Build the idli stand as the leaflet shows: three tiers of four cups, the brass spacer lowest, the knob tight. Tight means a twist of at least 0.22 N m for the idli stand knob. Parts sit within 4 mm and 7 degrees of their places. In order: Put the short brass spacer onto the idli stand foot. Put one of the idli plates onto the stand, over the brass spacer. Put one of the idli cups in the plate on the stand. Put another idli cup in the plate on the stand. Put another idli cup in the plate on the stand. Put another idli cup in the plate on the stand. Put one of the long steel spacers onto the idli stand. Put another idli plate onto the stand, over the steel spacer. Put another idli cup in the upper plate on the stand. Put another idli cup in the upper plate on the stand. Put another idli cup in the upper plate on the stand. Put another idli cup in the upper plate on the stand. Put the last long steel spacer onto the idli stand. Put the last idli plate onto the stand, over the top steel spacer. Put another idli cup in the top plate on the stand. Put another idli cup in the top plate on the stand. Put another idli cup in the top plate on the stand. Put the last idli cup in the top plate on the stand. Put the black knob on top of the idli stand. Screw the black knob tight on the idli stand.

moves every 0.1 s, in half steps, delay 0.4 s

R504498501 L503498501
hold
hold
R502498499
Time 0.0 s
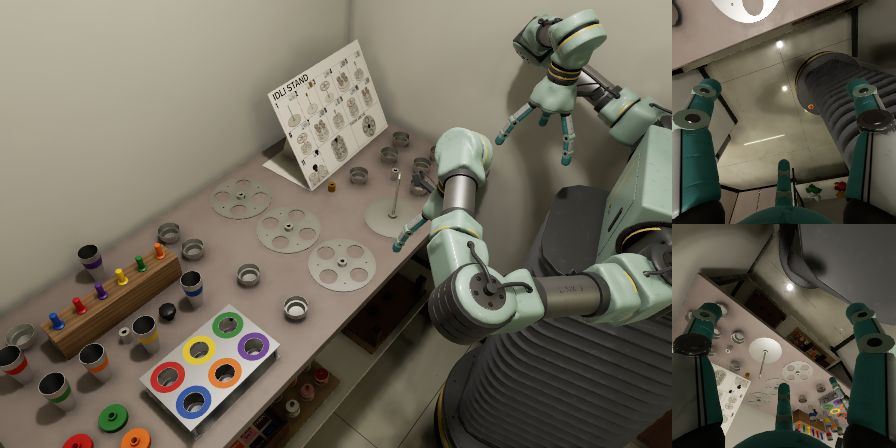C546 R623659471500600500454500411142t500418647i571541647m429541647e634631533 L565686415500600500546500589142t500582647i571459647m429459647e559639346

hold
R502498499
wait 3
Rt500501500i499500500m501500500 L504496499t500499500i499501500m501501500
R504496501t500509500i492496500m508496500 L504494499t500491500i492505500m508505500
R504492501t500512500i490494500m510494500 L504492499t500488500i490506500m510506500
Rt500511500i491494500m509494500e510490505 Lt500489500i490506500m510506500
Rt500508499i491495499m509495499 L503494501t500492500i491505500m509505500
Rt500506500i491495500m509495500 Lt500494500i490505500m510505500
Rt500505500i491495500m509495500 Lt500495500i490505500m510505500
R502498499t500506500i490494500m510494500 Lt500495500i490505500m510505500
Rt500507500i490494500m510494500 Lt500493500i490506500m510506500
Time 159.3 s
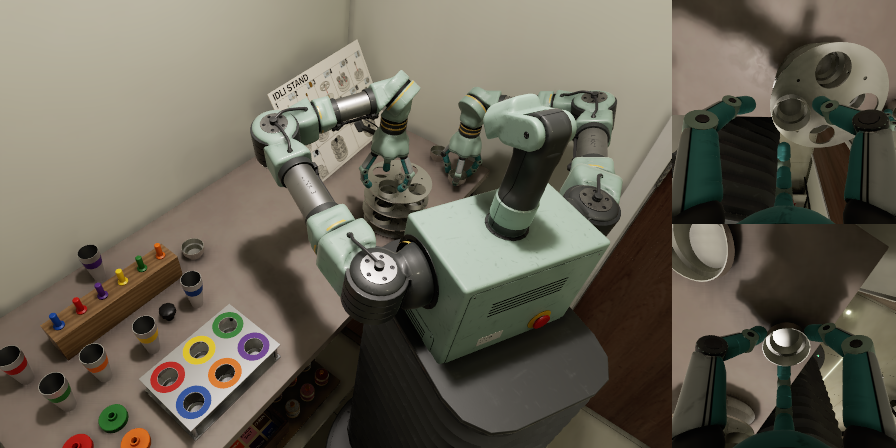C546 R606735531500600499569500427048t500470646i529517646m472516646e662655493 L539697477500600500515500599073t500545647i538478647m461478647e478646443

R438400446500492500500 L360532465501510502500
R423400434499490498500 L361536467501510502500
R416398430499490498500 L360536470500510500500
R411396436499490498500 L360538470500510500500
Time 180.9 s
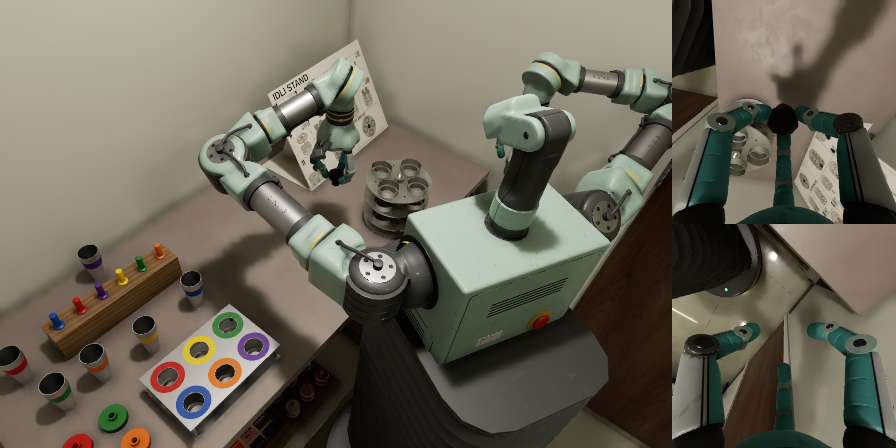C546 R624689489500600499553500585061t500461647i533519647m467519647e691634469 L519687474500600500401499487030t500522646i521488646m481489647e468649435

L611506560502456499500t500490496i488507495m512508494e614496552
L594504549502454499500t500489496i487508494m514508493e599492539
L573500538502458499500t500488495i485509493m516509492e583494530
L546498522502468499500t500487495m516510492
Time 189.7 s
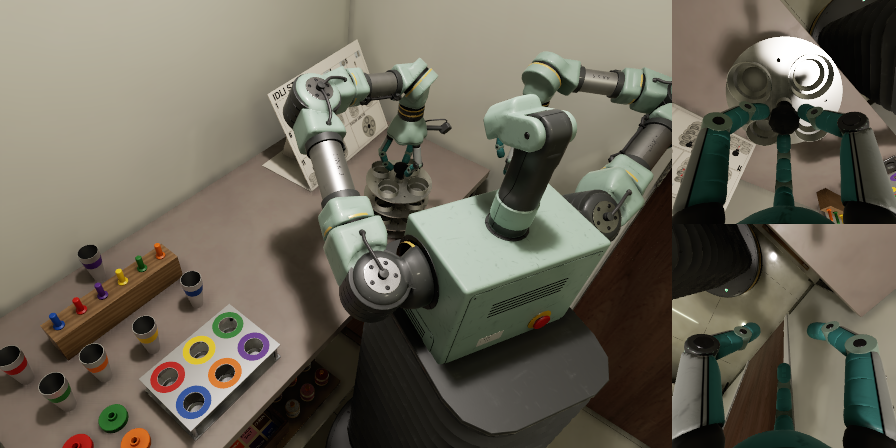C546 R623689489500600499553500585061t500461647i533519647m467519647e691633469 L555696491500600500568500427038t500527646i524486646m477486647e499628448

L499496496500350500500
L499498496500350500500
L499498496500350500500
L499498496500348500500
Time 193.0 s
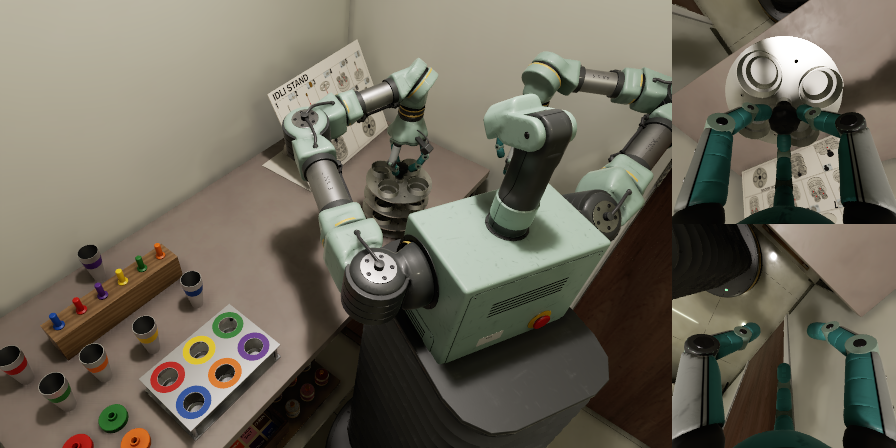C546 R623689489500600499553500585061t500461647i533519647m467519647e691633469 L555696491500600500434500425032t500524646i521488646m479489647e497647452

L499496496500650500500e503478497
L497496497500652500500m515509492
L497496497500650500500
L497496497500652500500i485511492
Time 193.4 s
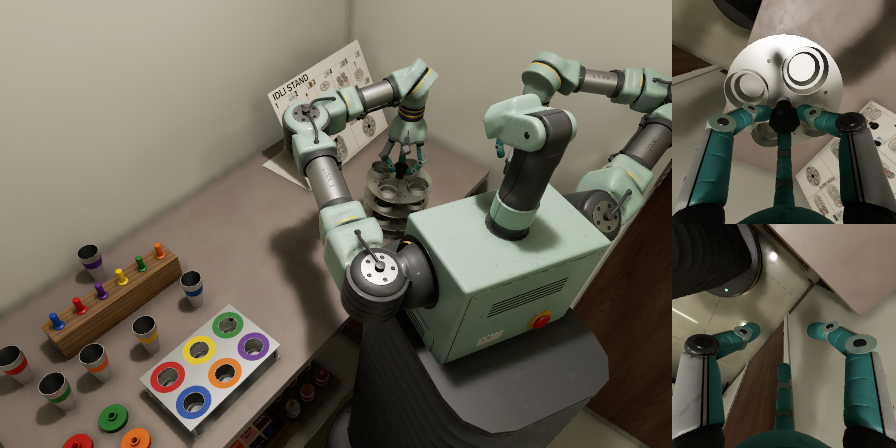C546 R624689489500600499553501585061t500461647i533519647m467519647e691633469 L555696491500600500401500484030t500524646i520487646m481489646e497643451

L497496497502650499500
L497496499502652499500
L497496499502652499500
L497496499502652499500
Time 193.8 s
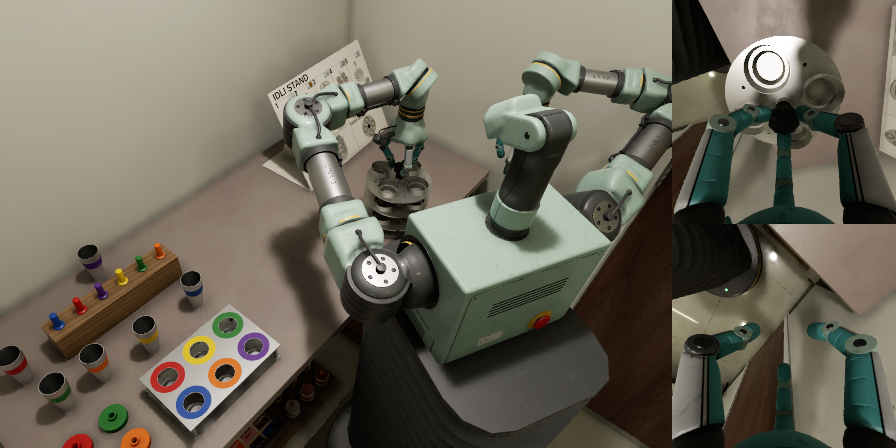C546 R624689489500600499553501585061t500461647i533519647m467519647e691633469 L555696491500600500422500562029t500523646i519487646m482489646e497639451

L497496499500650500500
L497496499500650500500
L498496501502652499500
L498496501502652499500
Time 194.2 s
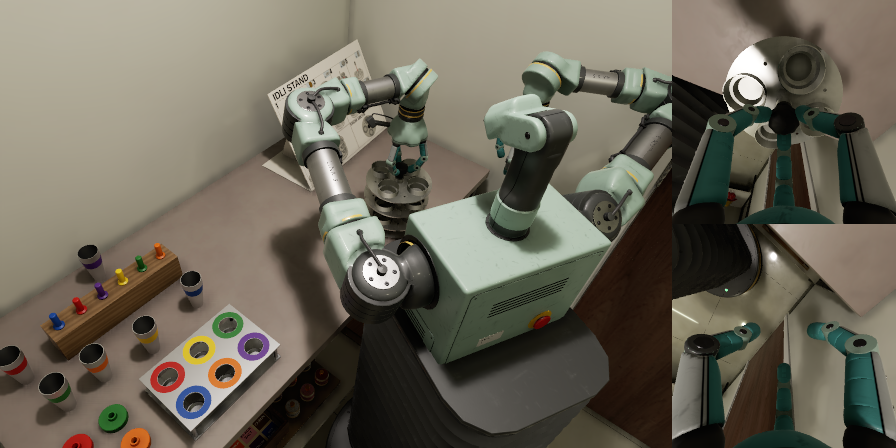C546 R624689489500600499553500585061t500461647i533519647m467519647e690633469 L555696491500600500493500600029t500523646i519487646m481489646e498635450

L498496501502652499500e506494500
L500496500502652499500
L500498500502652499500
L500496500502652499500i487512492m516508492
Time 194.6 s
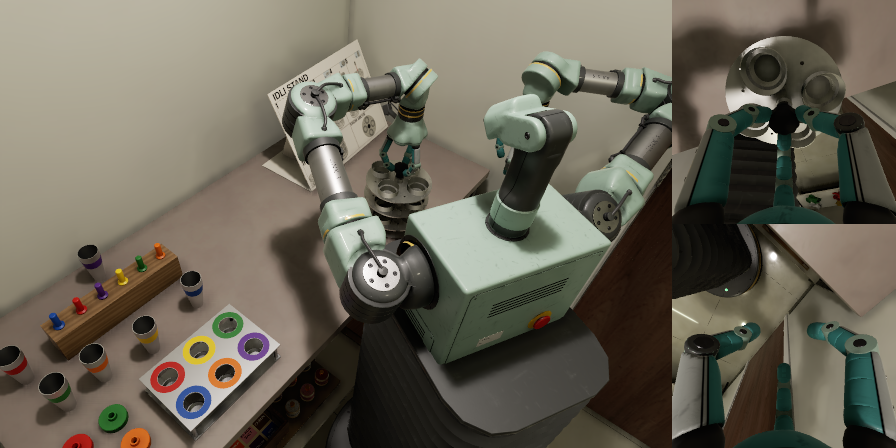C546 R623689489500600499552500585061t500461647i533519647m467519647e690633469 L555696491500600499569500573029t500523646i519487646m481489646e498632449

L500496500502652499500
L500496500502650499500
L500496500502650499500
L501496497502652499500
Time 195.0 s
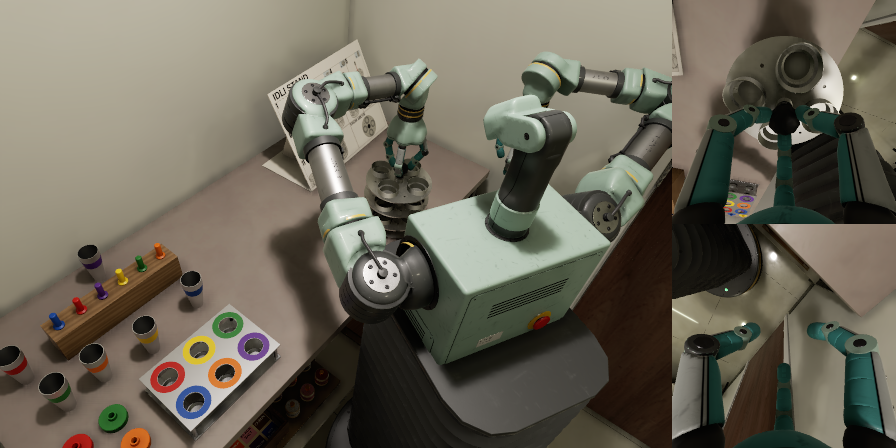C546 R623689489500600499552500585061t500461647i533519647m467519647e690633469 L555697491500600500600500498029t500523646i518487646m481490646e499630449

L501496497502652499500
L501496497500652500500
L501496497500644500500
L501496497500606500500
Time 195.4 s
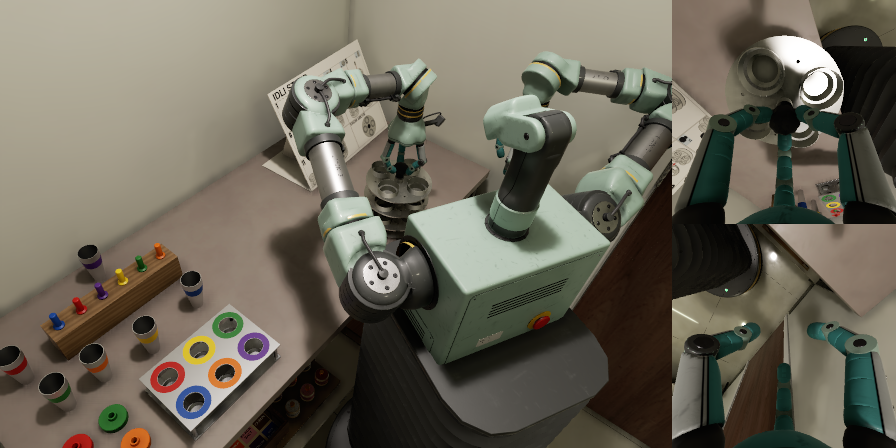C546 R623689489500600499553501585061t500461647i533519647m467519647e691633469 L555697491500600500567500426029t500523646i518488646m481490646e499628448

hold
L501496496502526499500
hold
hold
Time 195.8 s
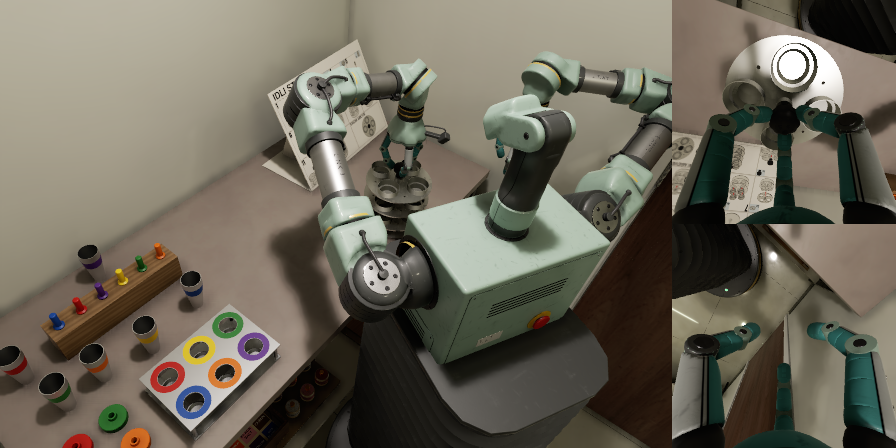C546 R623689489500600499553501585061t500461647i533519647m467519647e691633469 L555697491500600499492499400029t500523646i519488646m481490646e500627448

hold
L499496496500496500500t500494498i493506497m508503497
L499496496500490500500t500499500i499500500m501500500
L499496496500480500500t500502500i501499500m499499500
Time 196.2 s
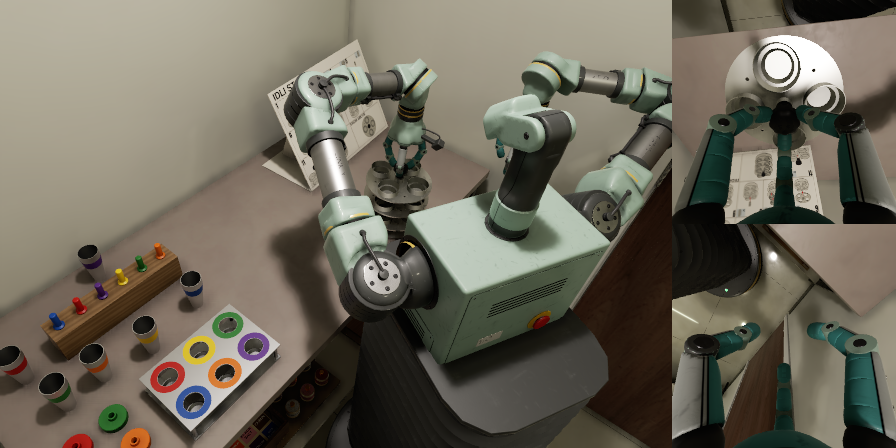C546 R623689489500600499553501585061t500461647i533519647m467519647e691633469 L555697491500600500475500403029t500523646i519488646m481490646e500626448

L499496496500466500500t500503500i502499500m498499500
L499496496500430500500m498500499
L499498496500396500500
L499498496500368500500e498516505
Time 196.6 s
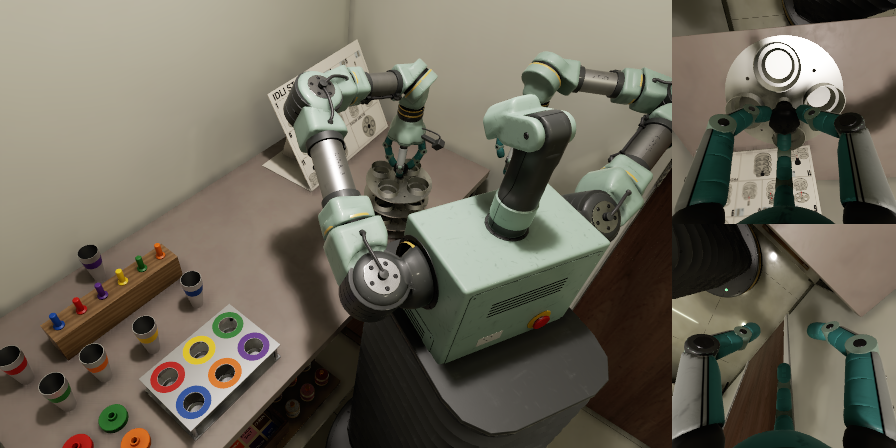C546 R624689489500600499553500585061t500461647i533519647m467519647e691633469 L555696491500600500479500402032t500525647i520487647m480489647e500626448

L499498496500356500500
L499498496500352500500
L499498498500350500500
L499498498500350500500
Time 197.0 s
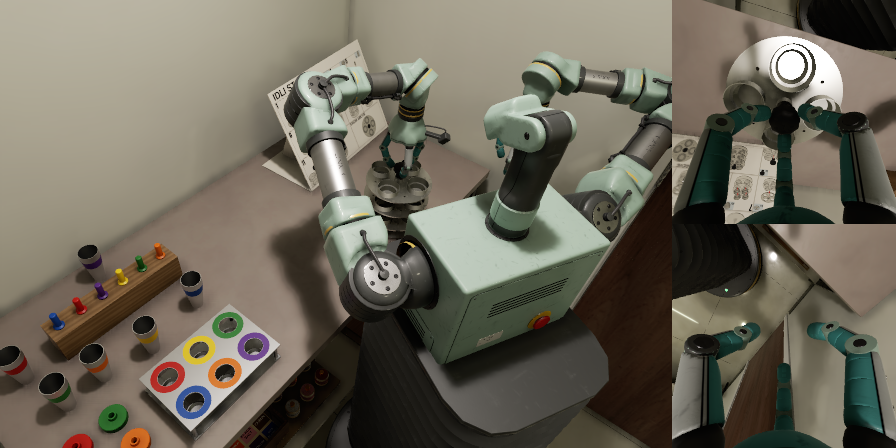C546 R624689489500600499553501585061t500461647i533519647m467519647e691633469 L555696491500600500526500403035t500527646i521486646m478488646e500627448

L499498496500350500500
L497496497500350500500
L499496496500350500500
L499498496500350500500
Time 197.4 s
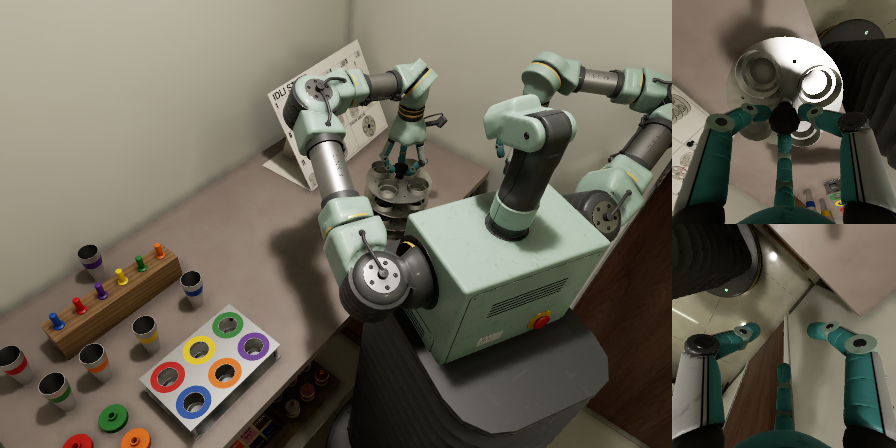C546 R623689489500600499553500585061t500461647i533519647m467519647e691633469 L555696491500600500588500452036t500527646i521486646m478488646e499629449

L499498496500350500500e498522507
L499498498500350500500
L499498498500350500500
L499498498500350500500
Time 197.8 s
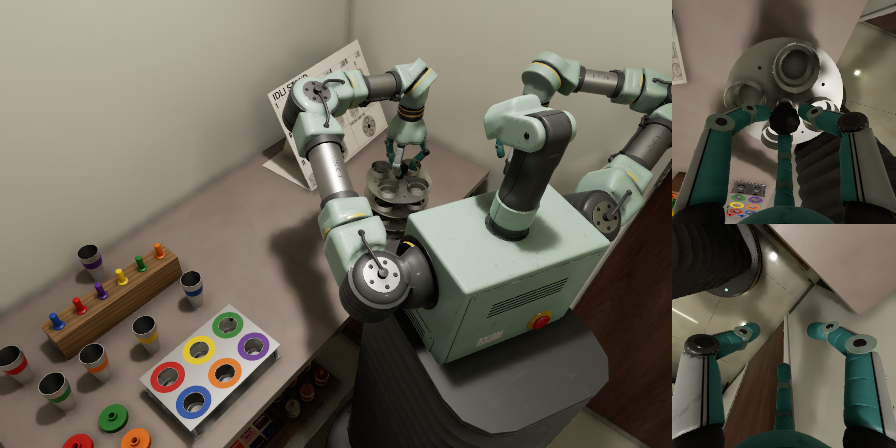C546 R623689489500600499553501585061t500461647i533519647m467519647e691633469 L555696491500600500595500532036t500527646i521486646m478488646e499630449

L499498496500350500500
L499498496500350500500
L499498496500350500500
L499498496500350500500e501528508
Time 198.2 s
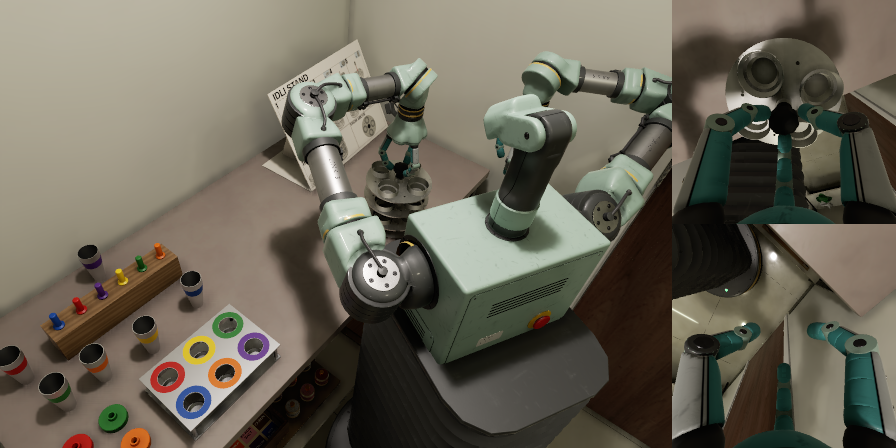C546 R624689489500600499553500585061t500461647i533519647m467519647e691633469 L555696491501600500531500595036t500527646i521486646m478488646e498634450

L499498496500350500500
L499496496498350501500
L499498496498350501500
L499496498500350500500
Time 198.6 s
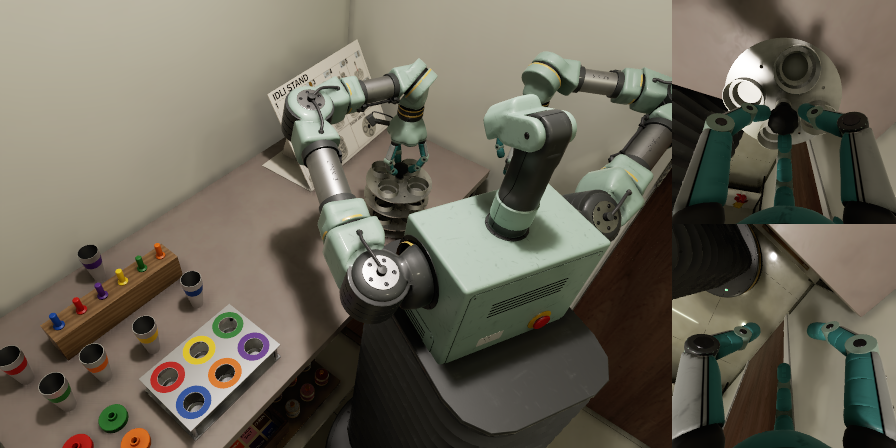C546 R624689489500600499553501585061t500461647i533519647m467519647e691633469 L555696491500600500461500592036t500527646i521486646m478488646e497636450

L499498498500350500500
L499498498500350500500
L499498496500350500500i500500499
L499498496500350500500
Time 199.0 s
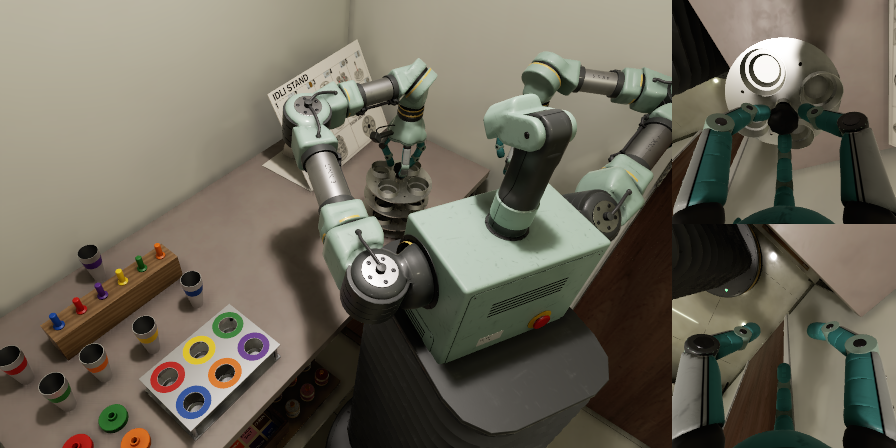C546 R624689489500600499553501585061t500461647i533519647m467519647e691633469 L555696491500600500406500534036t500527646i521486646m478488646e497640451

L499498496500356500500
L499498496500394500500
hold
Li501500501m499499501
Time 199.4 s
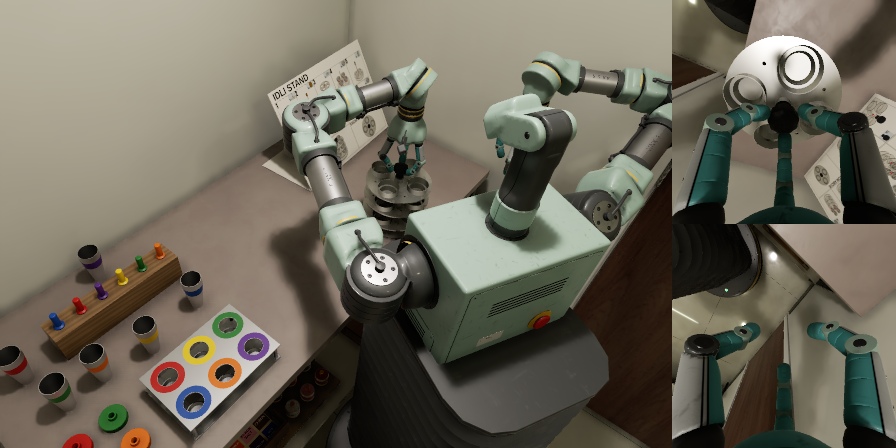C546 R624689489500600499553501585061t500461647i533519647m467519647e691633469 L555696491500600500411500454036t500527646i522486646m478488646e497645452

hold
hold
Li501500500m499499500
L499496498500502500500t500495500i496503500m505502500
